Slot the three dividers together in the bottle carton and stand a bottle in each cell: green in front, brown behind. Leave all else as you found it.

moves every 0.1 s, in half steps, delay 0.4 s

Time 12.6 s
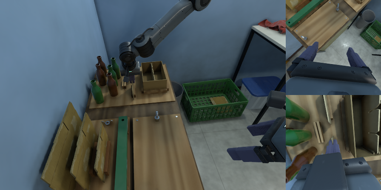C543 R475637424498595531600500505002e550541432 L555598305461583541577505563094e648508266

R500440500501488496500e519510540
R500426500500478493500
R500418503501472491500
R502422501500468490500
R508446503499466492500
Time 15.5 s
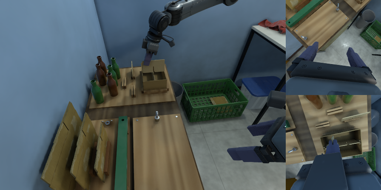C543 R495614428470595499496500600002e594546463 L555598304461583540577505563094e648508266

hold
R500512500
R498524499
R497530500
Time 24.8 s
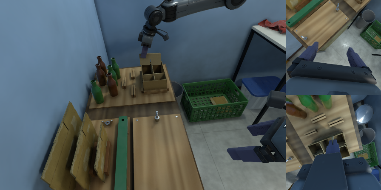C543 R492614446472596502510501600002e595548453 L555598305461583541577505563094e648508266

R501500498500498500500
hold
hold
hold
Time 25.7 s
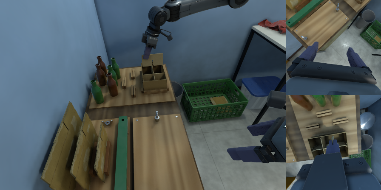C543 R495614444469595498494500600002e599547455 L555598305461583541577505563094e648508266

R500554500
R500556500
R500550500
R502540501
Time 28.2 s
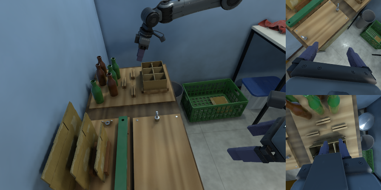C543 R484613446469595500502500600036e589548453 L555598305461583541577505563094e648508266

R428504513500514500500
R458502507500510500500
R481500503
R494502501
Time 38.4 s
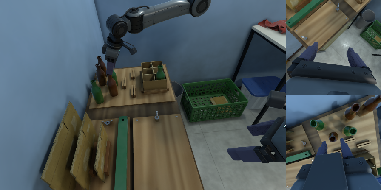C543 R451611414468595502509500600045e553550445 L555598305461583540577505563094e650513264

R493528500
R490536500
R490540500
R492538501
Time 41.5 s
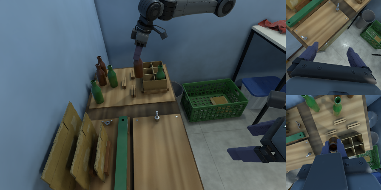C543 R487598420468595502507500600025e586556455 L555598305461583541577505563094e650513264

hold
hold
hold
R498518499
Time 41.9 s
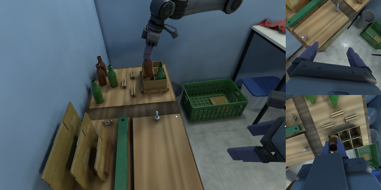C543 R496599421469595502507500600025e594554459 L555598305461583541577505563094e650513264

R500538500
R499554502e486494534
R500564500e480492535
R499566502500498500500e486494524
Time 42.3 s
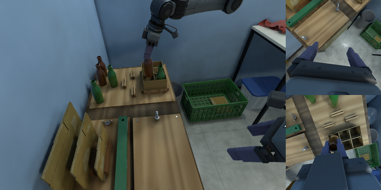C543 R496600421469595502507500600025e595554459 L555598305461583541577505563094e650513264

R503562500e488498514
R500546500e490498510
R500528500500500500515e495498504
R500512500e499500502
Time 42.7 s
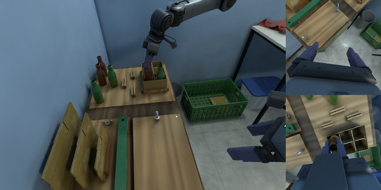C543 R496612421468595502507500600025e591553465 L555598305461583541577505563094e650513264

R500504500e499500502
R500502500e502500501
Re502500501
hold
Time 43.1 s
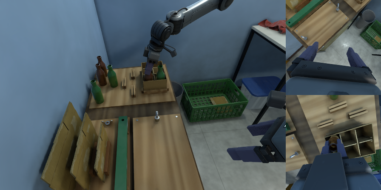C543 R496621421468595502506500600025e589553467 L555598305461583541577505563094e650512264

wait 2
R500480500
R498456499
R488440496
R474438492500500503500
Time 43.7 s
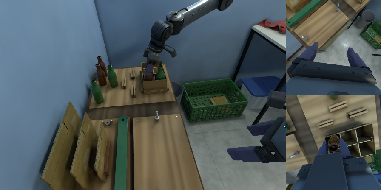C543 R496622421468595502506500600040e589553467 L555598305461583541577505563094e650513264

R444460483
R415488475500500503503
R402500469500498503500
R402504469500498503500
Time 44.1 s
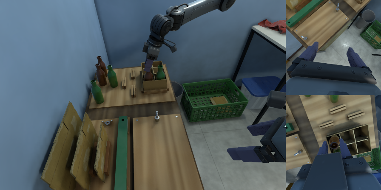C543 R495613421468595502506500600040e590553465 L555598305461583541577505563094e650513264

R404504470
R404504470499498504500
R404502470
R406504471499498504500
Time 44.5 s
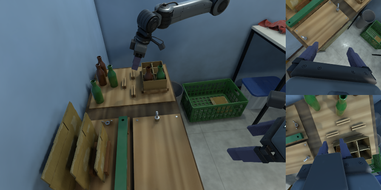C543 R479609416466594502506500600040e577555458 L555598304461583540577505563094e650513264

R404504470
R407504472500498503503
R421502474
R440502480500500503500
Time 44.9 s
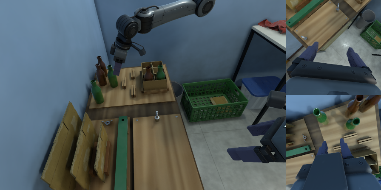C543 R458610409464593502505500600043e557551449 L555598305461583540577505563094e650513264

R465502490
R483500496
hold
hold
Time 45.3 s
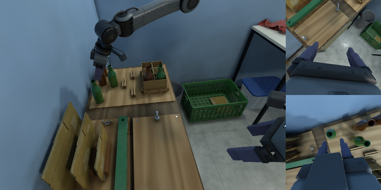C543 R438610403463593501504500600046e539542439 L555598305461583540577505563094e650513264

hold
hold
R497514500
R493530500
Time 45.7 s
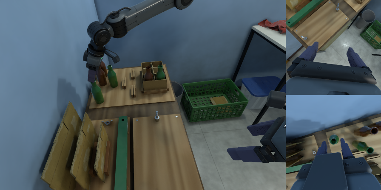C543 R432610401462592502504500600046e534539436 L555598305461583541577505563094e650513264

R491538499
R488538499
R490534500499500502500
R493528500499498502460
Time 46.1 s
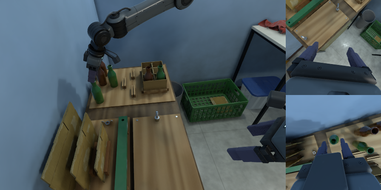C543 R432612401462592502504500600046e534538435 L555598305461583541577505563094e650513264

R497518500500498500460
R498506499500500500460
hold
R502502501500500500468
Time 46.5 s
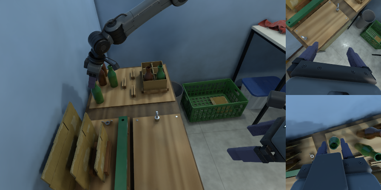C543 R430620401461592501504500600046e529534431 L555598305461583540577505563094e650513264

hold
hold
hold
hold
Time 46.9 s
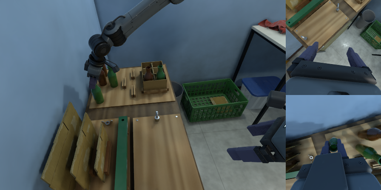C543 R429622401461592501503500600026e527532429 L555598305461583541577505563094e650513264

hold
R500482500
R502458501
R502428504
R510412510500502500500
R528412519
R547424530500504500500
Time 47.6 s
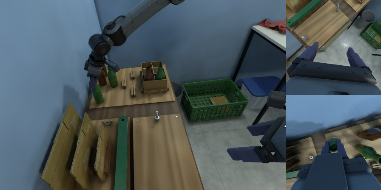C543 R430621401461592501503500600025e528533430 L555598305461583541577505563094e650513264

R567450544500506500500
R578474552500508500500
R586492555501508498500
R586502555501506498500
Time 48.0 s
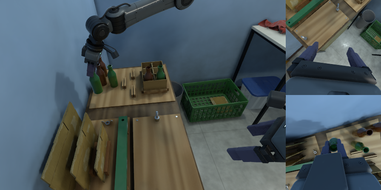C543 R433603403461592501504500600025e536541438 L555598305461583541577505563094e650513264

R584506554500506500500
R585506557500508500500
R585506557500508500500
R583506556500508500500
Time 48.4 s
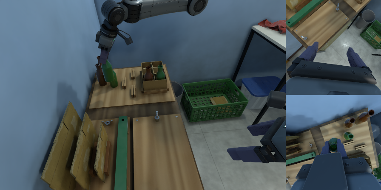C543 R449596414462592503509500600025e553550448 L555598305461583541577505563094e650513264

R584504554500506500500
R584504554501506498500
R584506554501508498500e588490525
R584504554500508500500e590486524
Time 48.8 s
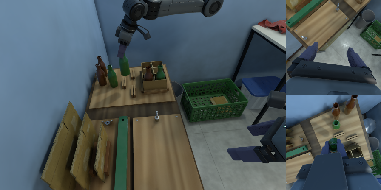C543 R468597426462592505514500599025e573555456 L555598305461583541577505563094e650513264

R585504557500506500500e593482516
R582504554500506500500e590478507
R568504542500506500500
R552502534500504500500
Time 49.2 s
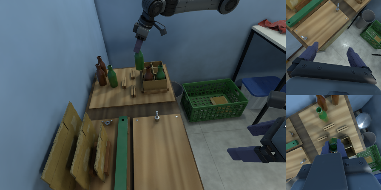C543 R487598438462592508519500598025e593554461 L555598305461583541577505563094e650513264

R531500522500502500500
R515500510500502500500
R505500503
hold
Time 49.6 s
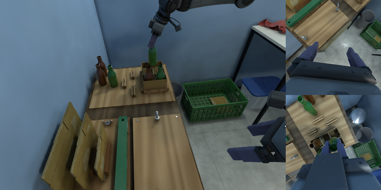C543 R504599450462592509524500597025e613549464 L555598305461583541577505563094e650513264

hold
hold
R498518499
R500538500
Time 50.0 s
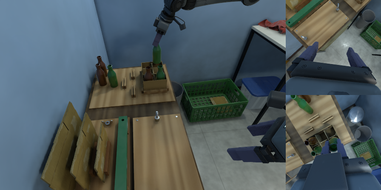C543 R509599453462592510525500597025e618548463 L555598305461583541577505563094e650513264

R502554501
R500564500
R500566500
R500560500
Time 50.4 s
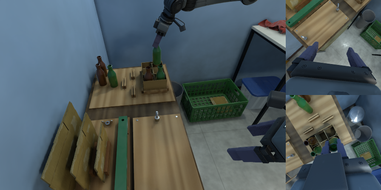C543 R509602452463592510525500597025e618547465 L555598304461583541577505563094e650513264

R500546500
R500528500500500500515
R500514500
hold
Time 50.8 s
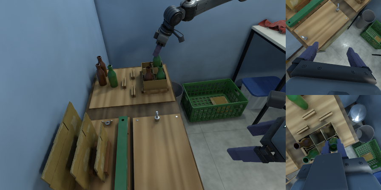C543 R509616453462592510525500597025e614545473 L555598305461583541577505563094e650513264

hold
hold
hold
hold
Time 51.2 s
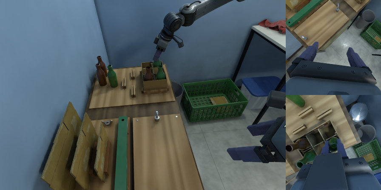C543 R509621453462592510525500597025e613546474 L555598305461583541577505563094e650513264

hold
R501478498
R498454499
R487440501
R469438503
R436460504
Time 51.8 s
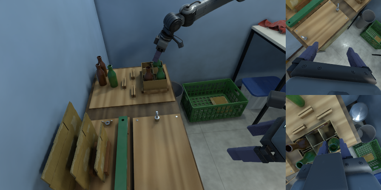C543 R509621453462592510525500597040e612546474 L555598305461583541577505563094e650513264

R408488506
R395502507e401530475
R395504507500500500503e397520484
R397504508e397510487
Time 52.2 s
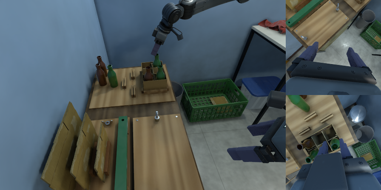C543 R506610453462592510525500597040e613547470 L555598305461583541577505563094e650513264

R398502507
R397502508
R397502508
R398502507
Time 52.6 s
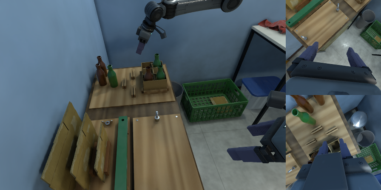C543 R484609454463592509525500597040e593554463 L555598305461583541577505563094e650513264

R398504507
R398504507
R401502506500500500503
R415502507
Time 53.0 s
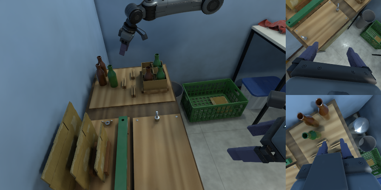C543 R461610456463592509525500597043e571553461 L555598305461583540577505563094e650513264

R433502505
R462502503
R483500500
R496502499
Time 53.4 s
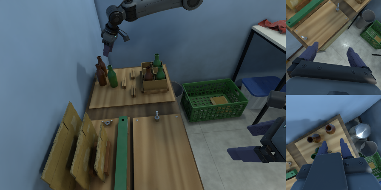C543 R438610458463592509525500597043e547545458 L555598305461583540577505563094e650513264

hold
hold
hold
R497514500
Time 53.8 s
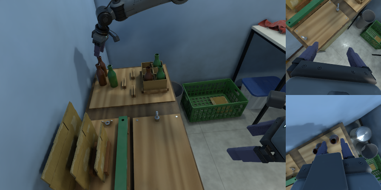C543 R428611458463592510525500597046e536539457 L555598305461583541577505563094e650513264

R493528503
R489536502
R489540502
R492534501
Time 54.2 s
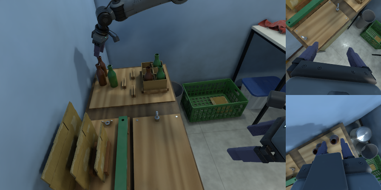C543 R428611458463592509525500597046e536539457 L555598305461583541577505563094e650513264

R493528503
R496516502
hold
hold
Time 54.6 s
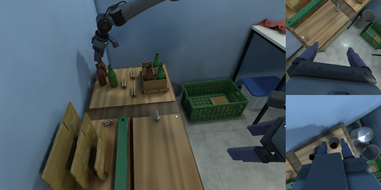C543 R426619459463592509525500597046e531535454 L555598305461583541577505563094e650513264

R501502498500500500460
R501502498500500500460
R500502500500500500460
hold
hold
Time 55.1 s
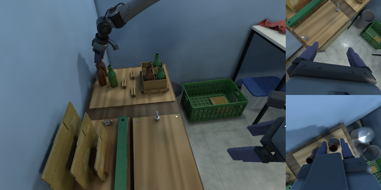C543 R425622459463592510525500597046e527532453 L555598305461583541577505563094e650513264

hold
hold
hold
hold
R500500500500500500469
